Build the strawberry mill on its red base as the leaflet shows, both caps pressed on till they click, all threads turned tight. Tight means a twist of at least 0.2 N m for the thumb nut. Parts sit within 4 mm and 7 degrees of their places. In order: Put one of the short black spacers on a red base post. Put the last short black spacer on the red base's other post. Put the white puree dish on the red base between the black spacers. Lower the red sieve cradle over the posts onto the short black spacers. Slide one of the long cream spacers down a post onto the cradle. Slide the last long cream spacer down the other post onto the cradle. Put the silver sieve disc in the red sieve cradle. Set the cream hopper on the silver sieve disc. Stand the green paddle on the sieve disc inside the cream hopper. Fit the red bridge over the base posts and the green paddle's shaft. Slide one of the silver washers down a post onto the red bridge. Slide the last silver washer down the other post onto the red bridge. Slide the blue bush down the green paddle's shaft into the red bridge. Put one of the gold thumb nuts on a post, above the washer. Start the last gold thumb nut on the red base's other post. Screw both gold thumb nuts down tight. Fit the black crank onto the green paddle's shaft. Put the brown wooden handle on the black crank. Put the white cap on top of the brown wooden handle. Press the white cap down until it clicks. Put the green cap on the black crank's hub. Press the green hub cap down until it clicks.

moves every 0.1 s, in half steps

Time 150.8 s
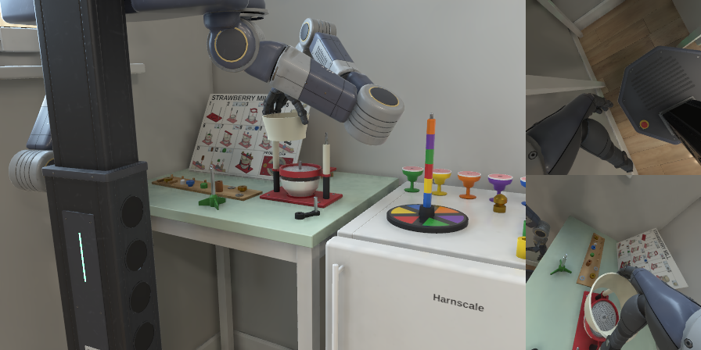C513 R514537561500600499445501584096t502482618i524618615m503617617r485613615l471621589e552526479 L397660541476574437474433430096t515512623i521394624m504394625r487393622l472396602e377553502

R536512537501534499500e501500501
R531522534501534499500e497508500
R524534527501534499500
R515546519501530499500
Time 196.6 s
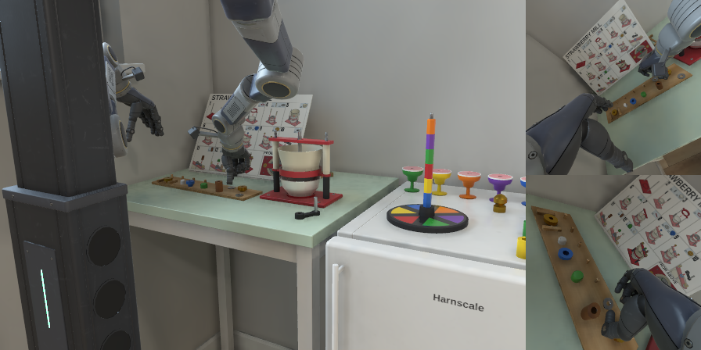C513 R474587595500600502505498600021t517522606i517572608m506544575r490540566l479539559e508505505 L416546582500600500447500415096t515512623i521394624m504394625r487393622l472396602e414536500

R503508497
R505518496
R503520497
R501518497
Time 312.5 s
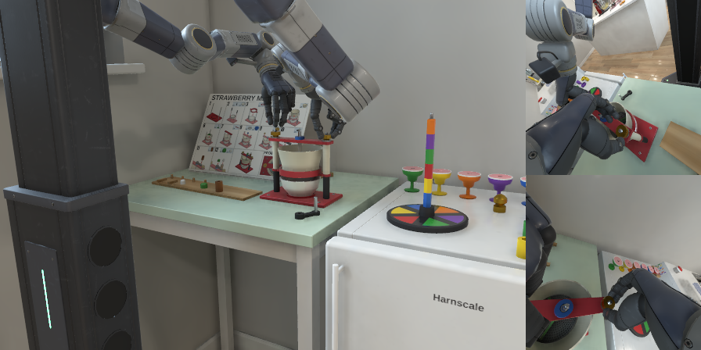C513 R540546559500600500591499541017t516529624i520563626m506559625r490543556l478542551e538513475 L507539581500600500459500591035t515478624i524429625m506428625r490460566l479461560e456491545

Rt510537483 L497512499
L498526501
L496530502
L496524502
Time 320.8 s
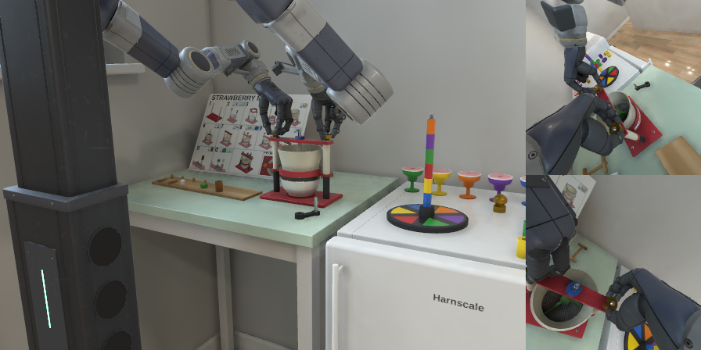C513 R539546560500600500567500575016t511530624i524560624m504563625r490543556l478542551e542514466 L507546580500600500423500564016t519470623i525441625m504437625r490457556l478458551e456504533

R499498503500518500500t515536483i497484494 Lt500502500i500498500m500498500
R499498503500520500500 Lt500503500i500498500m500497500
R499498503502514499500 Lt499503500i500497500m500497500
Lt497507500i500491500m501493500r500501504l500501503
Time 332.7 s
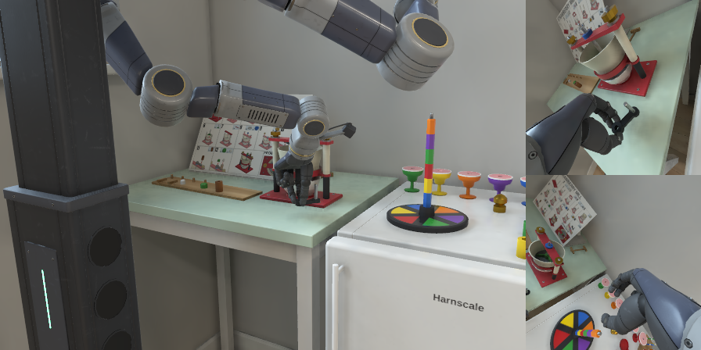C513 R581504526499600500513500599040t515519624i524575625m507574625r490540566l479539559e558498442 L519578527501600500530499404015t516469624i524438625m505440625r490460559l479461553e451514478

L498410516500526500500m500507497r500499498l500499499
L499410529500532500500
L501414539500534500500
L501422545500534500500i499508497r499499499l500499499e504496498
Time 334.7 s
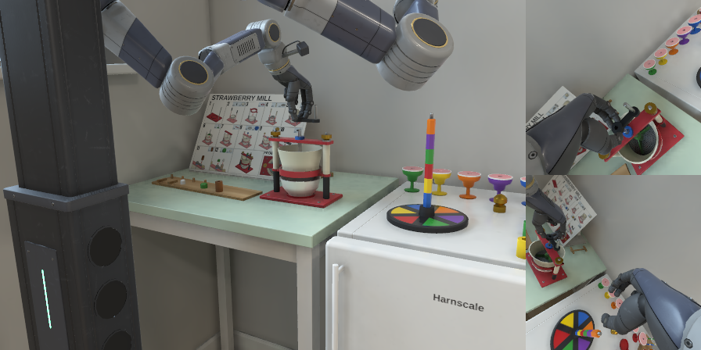C513 R581504526500600500513500599040t515519624i524575625m507574625r490540566l479539559e558498441 L523535570500600499431499427015t516469624i524438625m505440625r490457556l478458550e460510494

hold
hold
hold
hold
L496508500501506497500
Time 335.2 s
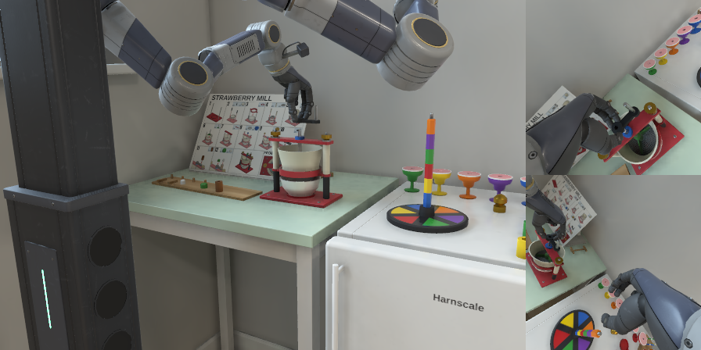C513 R581504526499600500513500599040t515519624i524575625m507574625r490540566l479539559e558498442 L523536570500600499431500428015t516469624i524438625m505440625r490457556l478458550e460510494

L496518502501512497500
L496522502
L497524499t500484495m501506497
L497522499502502499500
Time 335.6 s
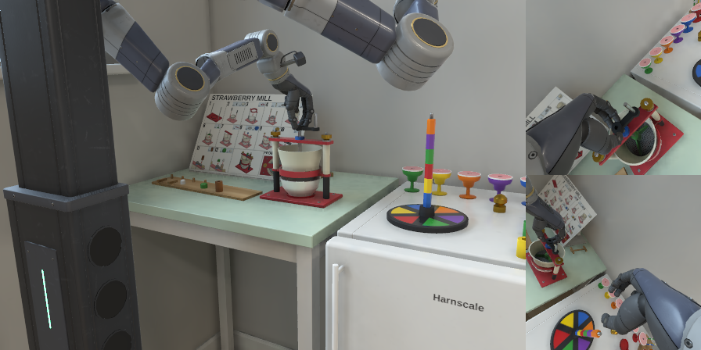C513 R581504526500600500513500599040t515519624i524575625m507574625r490540566l479539559e558498442 L523541570501600500428501431015t515469624i524438625m506440625r490457556l478458550e458513495

L497516499
L497514499500500500500
L497516499
hold
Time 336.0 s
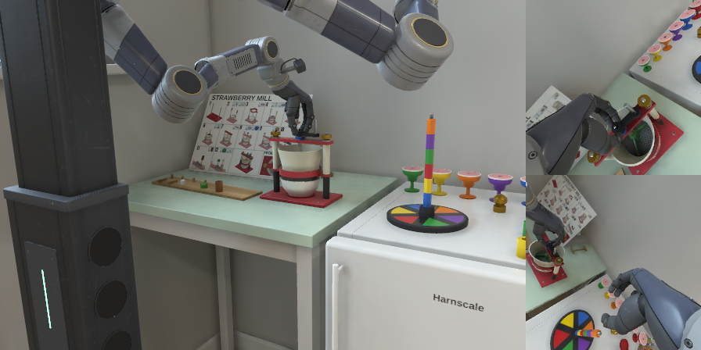C513 R581504526500600500513500599040t515519624i524575625m507574625r490540566l479539559e558498441 L523544570501600500427501431016t515469624i524438625m507439625r490457556l478458550e456514495

hold
hold
Lt500492498i499504499m500504499
Lt500500499i500501500m500501500
Lt500502500i500498500m500498500
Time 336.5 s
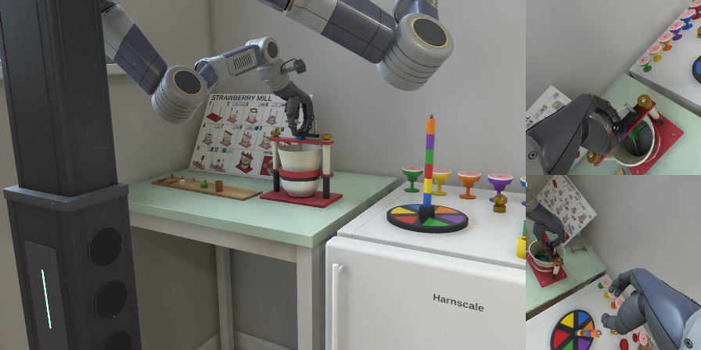C513 R581504526500600500513500599040t515519624i524575625m507574625r490540566l479539559e558498442 L523545570501600500427501431017t515470624i524437625m507439626r490457556l478458550e456514495

Lt500502500i500497500m500497500
Lt500503500i500496500m500496500
Lt500507500i500492500m500490500r500501502l500501501
Lt500507500m500490500r500503503l501502505
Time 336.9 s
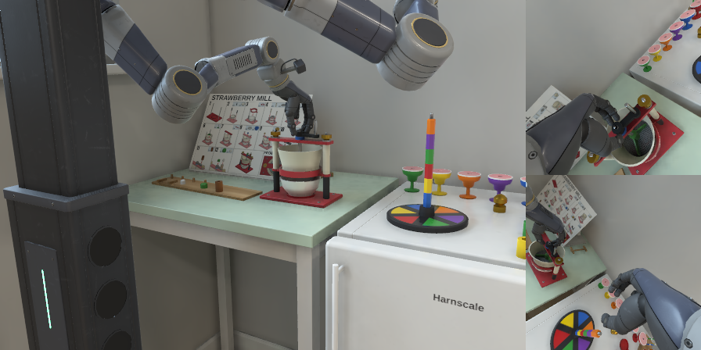C513 R581504526500600500513500599040t515519624i524575625m507574625r490540566l479539559e558498442 L523545570501600500427501431026t514474624i524432625m507434626r490457556l478459551e456514495

Li499495500r500501505l500501504
Lr500501503l501502504
Lr500499504l501501504
Li500499500r500501505l501501504
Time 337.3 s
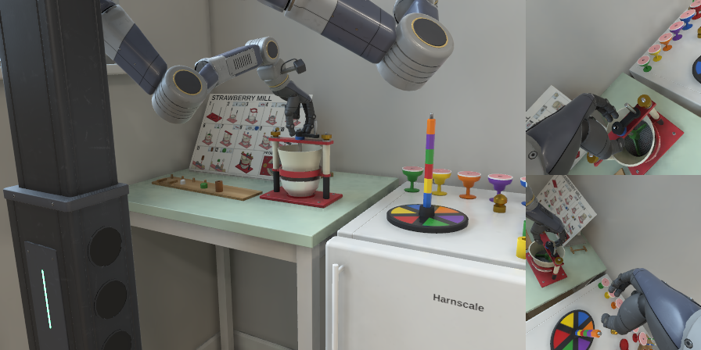C513 R581504526500600500513500599040t515519624i524575625m507574625r490540566l479539559e558498442 L523545570501600500427501431037t514479624i524428625m507426626r490459561l479461556e456514495

Lr500501505l500499503
L496484500l500500501
L494456500l500500501
L472444505500496500500e516484498
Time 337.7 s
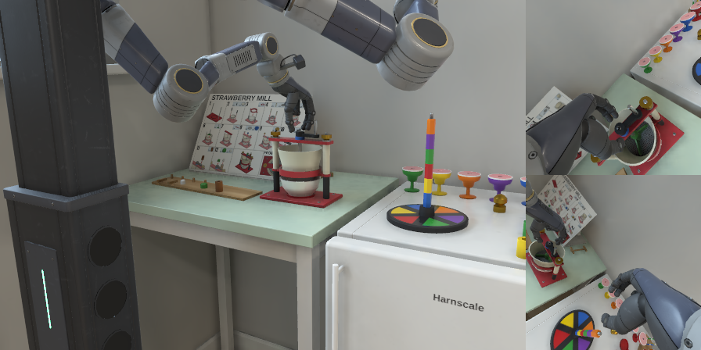C513 R581504526500600500513500599040t515519624i524575625m507574625r490540566l479539559e558498442 L523542571501600500427501431038t514479624i524427625m507426626r490460566l479461559e457513495

L433454517500492500500e503496497
L409472525500492500500e488512503
L397492529500492500500e481520506
L396506530498490501500
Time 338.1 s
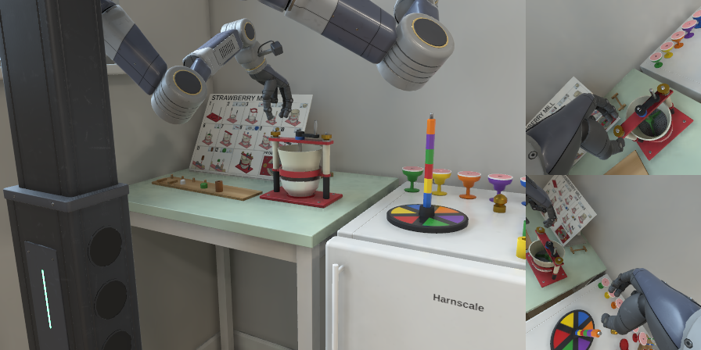C513 R581504526499600500513500599040t515519624i524575625m507574625r490540566l479539559e558498442 L505534576501600501432501427038t514479624i524427625m507426626r490460566l479461560e455515495

L397514529498490501500
L399522529500492500500
L401530528501492502500
L407542526499492503500e466526506
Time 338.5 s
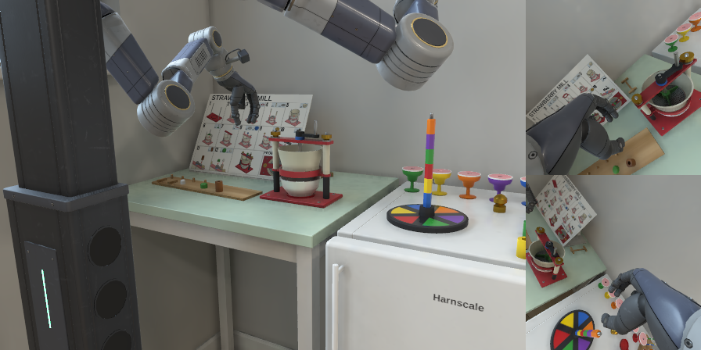C513 R581504526499600500513500599040t515519624i524575625m507574625r490540566l479539559e558498442 L483539582501600500437501422038t514479624i524427625m507426626r490460566l479461560e447522497

L416558522498492501500e459528500
L431574517500492500500e448532494
L446588516500492500500e443532489
L463594509500492500500e445526488
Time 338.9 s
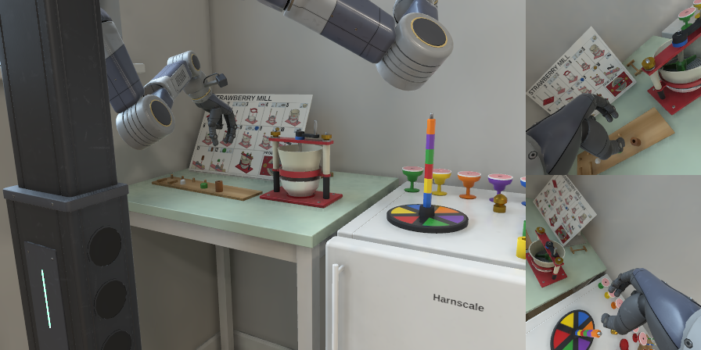C513 R581504526499600500513500599040t515519624i524575625m507574625r490540566l479539559e558498441 L468555587501600500442500419038t514479624i524427625m507426626r490460566l479461560e436529496

L478592505500494500500e452520488
L490580502500494500500e463514489
L496562500e475510493
L497542499e485506495
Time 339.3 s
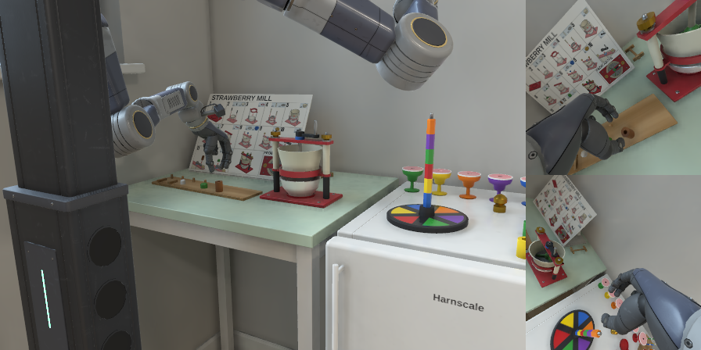C513 R581504526500600500513500599040t515519624i524575625m507574625r490540566l479539559e558498441 L465573587500600499445500416038t514479624i524427625m507426626r490460566l479461560e427533494

L497526499e493502499
L497514499e497500499
hold
L499500498
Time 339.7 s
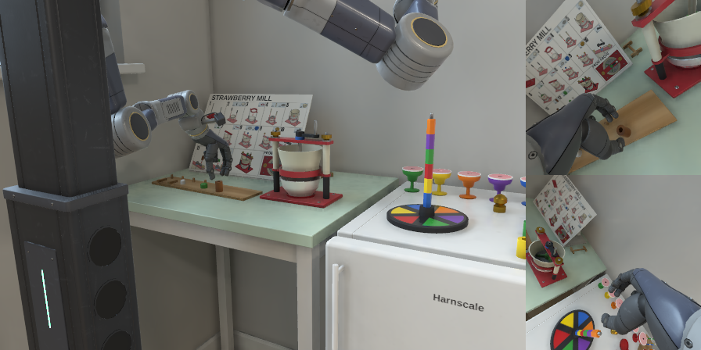C513 R581504526500600500513500599040t515519624i524575625m507574625r490540566l479539559e558498441 L465577587500600500445500416038t514479624i524427625m507426626r490460566l479461560e426533493

hold
hold
hold
L497514499t501498500m500502499
L497530497502498499500t501494499i500502500m499504499r500500498l500500499
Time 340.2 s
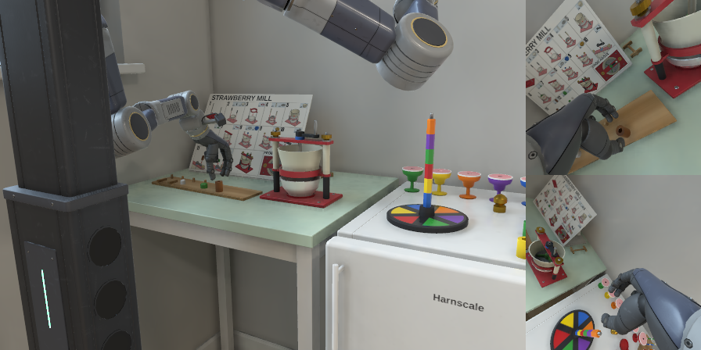C513 R581504526499600500513500599040t515519624i524575625m507574625r490540566l479539559e558498441 L465578587500600500445500416037t515479624i524427625m507427625r490460566l479461560e426533493

L495532498t501499500i500500501m500501500r499500500l501500500
L496528500500500500500t500501500i500501500r500500501
L497516499t500503501r500500501l500500501
L497504499
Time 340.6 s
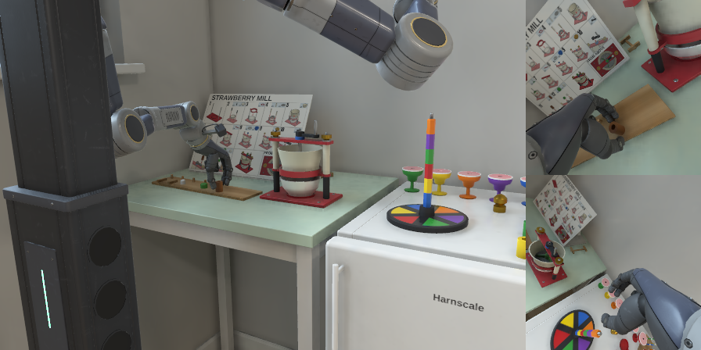C513 R581504526500600500513500599040t515519624i524575625m507574625r490540566l479539559e558498441 L465584587500600500446500416035t515477624i524428625m507428625r490460566l479461560e424534493

hold
hold
Lt500495500i500503500m500504500
Lt500494500i500504500m500505500
Lm500505500
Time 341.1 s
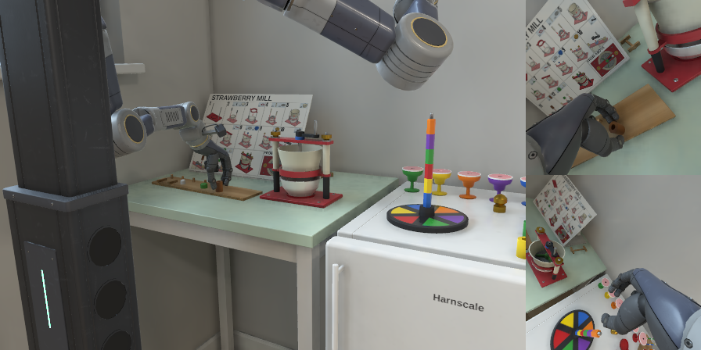C513 R581504526500600500513500599040t515519624i524575625m507574625r490540566l479539559e558498441 L465584587500600500446500416028t515474625i524431625m507432625r490460566l478461560e423534493

Lt500495500i500504500m500505500
Lt500495500i500504500m500505500
Lt500495500i500504500m500505500
Lt500496500i500504500m500505500
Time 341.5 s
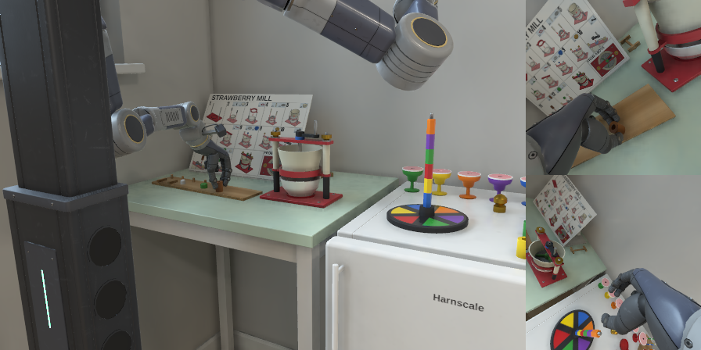C513 R581504526500600500513500599040t515519624i524575625m507574625r490540566l479539559e558498441 L465584587500600500446500416018t515469625i524436625m507437626r490460566l478461560e423534493

Lt499500500i500504501m500501500
Lt500501500i500504501
Lt500495499i500501500m499503499l501500499
Lt501487496i499502498m499506498r500500498l501499498
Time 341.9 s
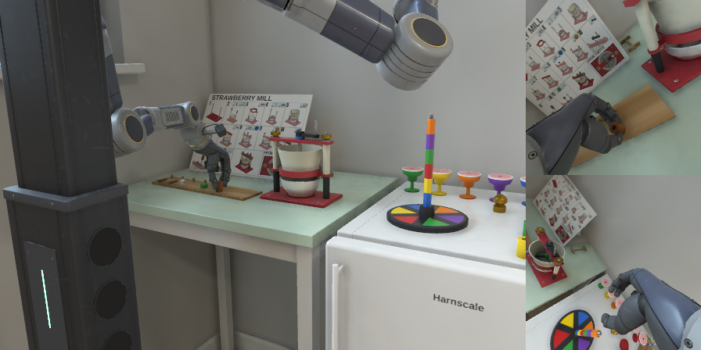C513 R581504526500600500513500599040t515519624i524575625m507574625r490540566l479539559e558498441 L465584587500600500446500416017t515470625i524438626m506438625r490460566l479461560e423534493

Li499502498r500500497l501500497
L497498499t501488497i499505498m500505498r500500497l501500497
L497488499t501489497i499507498m500506498r500500497
L497476499m500506497r500500497l500500497
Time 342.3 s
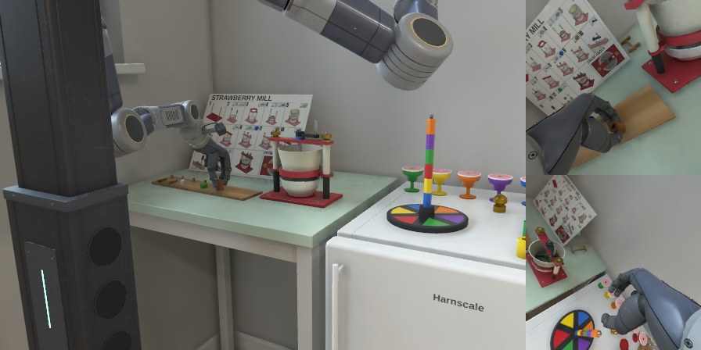C513 R581504526500600500513500599040t515519624i524575625m507574625r490540566l479539559e558498441 L465582587500600500446500416014t516467624i524437625m506439625r490460562l479461556e424534493

L497456499r500500497
L499440498r500500497l500500498e526492500
L507422495t500488496m500506498r500499497l500499498e541486500
L518408491e551482503
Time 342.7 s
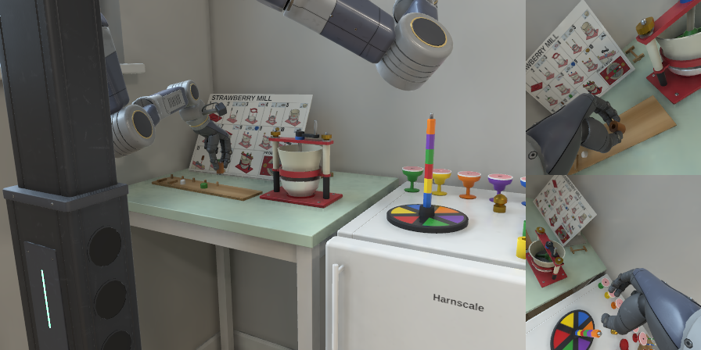C513 R581504526500600500513500599040t515519624i524575625m507574625r490540566l479539559e558498441 L467567587501600500446500416014t516467624i524437625m506439625r490460559l479460553e428532493

L533406486e557476502
L546410481t500487496i499507498m500507497r500499498l500499498e561472501
L558418478t500486496e560468499
L565426475e559464495
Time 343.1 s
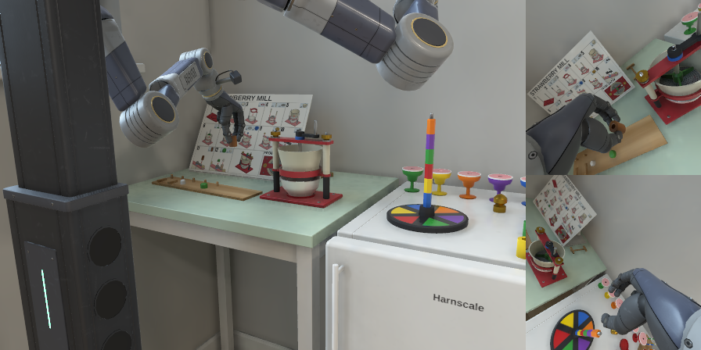C513 R581504526500600500513500599040t515519624i524575625m507574625r490540566l479539559e558498441 L477550583501600500446500416013t515467624i524437625m506439625r490459557l478459551e441526493

L573432472r499499499l500499499e555462492
L577438471i499508497r499498499e551462492
L580442469e548460491
L582446468e546458492
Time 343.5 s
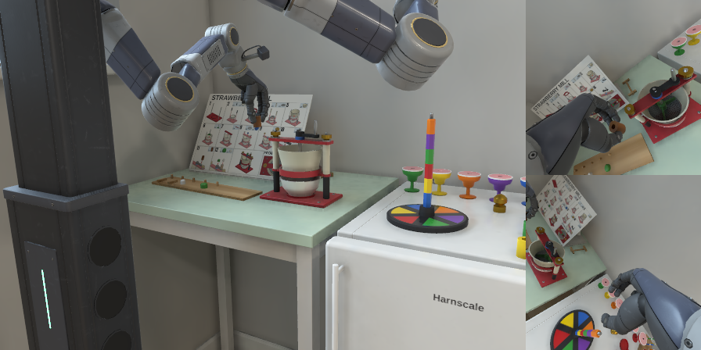C513 R581504526500600500513500599040t515519624i524575625m507574625r490540566l479539559e558498442 L494536577500600500446500416013t515467624i524438625m506440625r490457556l478458550e452518491

L584448468e543458493
L584450468e539456495
L584452468e537454496
L584454468t501489497i499505499m500506498e536454498
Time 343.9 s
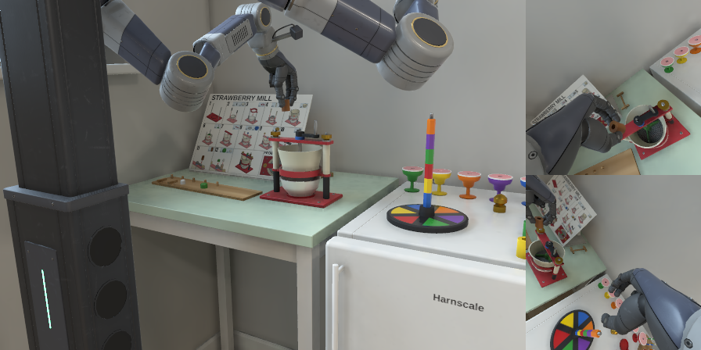C513 R581504526500600500513500599040t515519624i524575625m507574625r490540566l479539559e558497442 L513525570500600500446500416013t515467624i524438625m506440625r490457556l478458550e461508490

L584462468e533456502
L578474470
L557498476
L533520486
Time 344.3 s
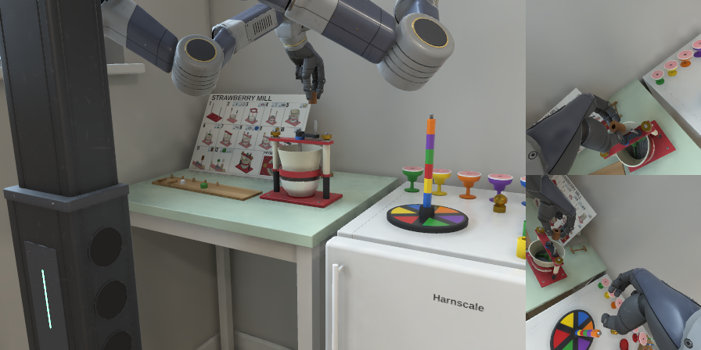C513 R582504526499600500513500599040t515519624i524575625m507574625r490540566l479539559e558498442 L532521563500600500446500416014t515467624i524437625m507439625r490457556l478458550e466500490

L512526493t501488496i498506498
L499520498
L496510500
L497502499
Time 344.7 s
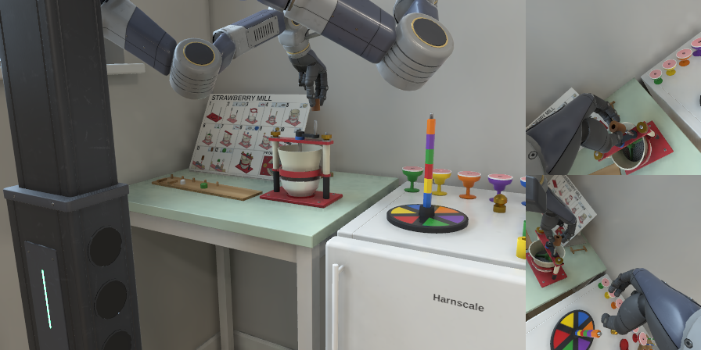C513 R581504526500600500513500599040t515519624i524575625m507574625r490540566l479539559e558498442 L533525563500600500446500416014t516467624i523437625m507439625r490457556l478458550e465502490

hold
hold
hold
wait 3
L494498500
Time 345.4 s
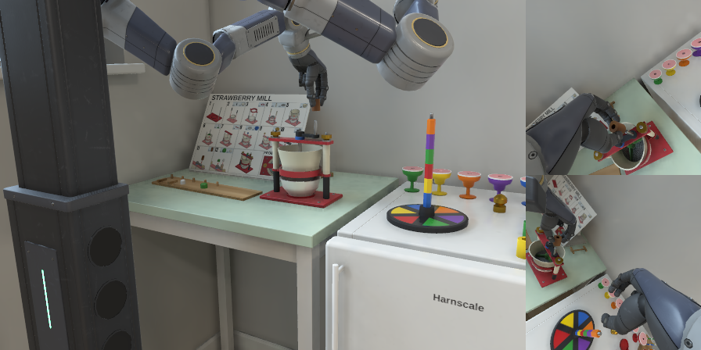C513 R581504526500600500513500599040t515519624i524575625m507574625r490540566l479539559e558498442 L533525563500600500446500416014t516467624i523437625m507439625r490457556l478458550e465502490

hold
hold
hold
L497508499504500505500
L499518498506500508500
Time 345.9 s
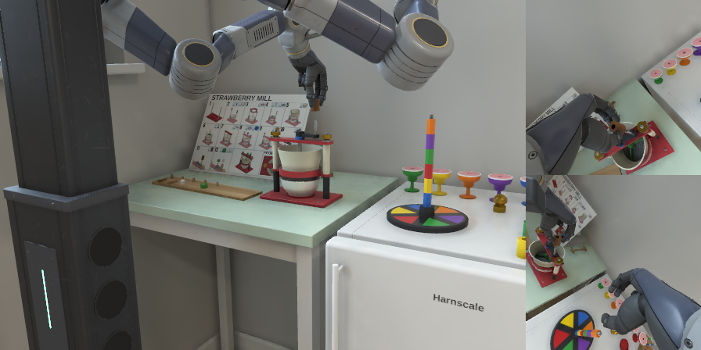C513 R581504526500600500513500599040t515519624i524575625m507574625r490540566l479539559e558498442 L532526563499600501446500416014t516467624i523437625m507439625r490457556l478458550e465502490

L497522499503500507500
L496524500502500504500
L496520500
L497514499
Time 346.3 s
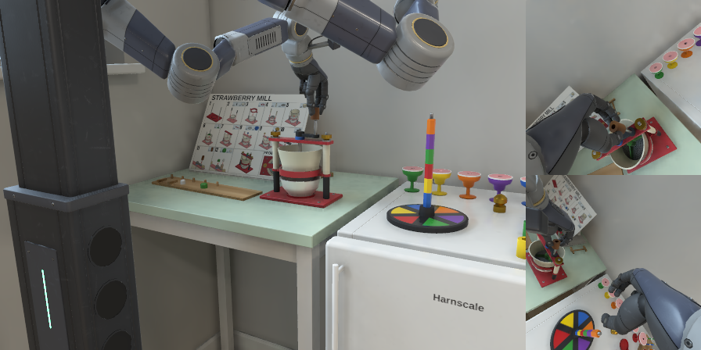C513 R582504526499600500513500599040t515519624i524575625m507574625r490540566l479539559e558498442 L532530563495600503446500416014t516467624i523437625m507439625r490457556l478458550e464504491

L497516499
L496522500t500489497
L496530500
L496534502e496508500
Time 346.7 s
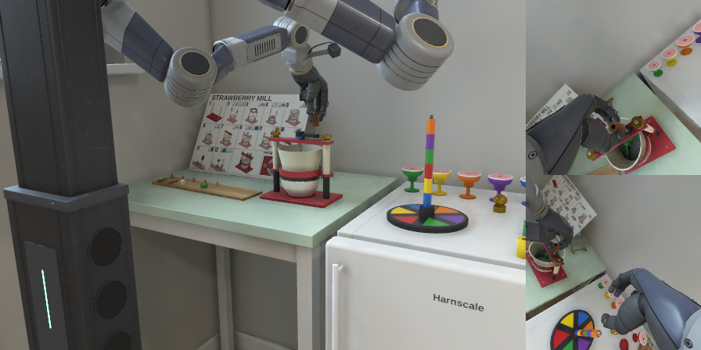C513 R581504526500600500513500599040t515519624i524575625m507574625r490540566l479539559e558498442 L532535563495600503445500416014t516467624i523437625m507440625r490457556l478458550e462506491

L496528502
L497516497
L497508497t500488496m499506497
hold
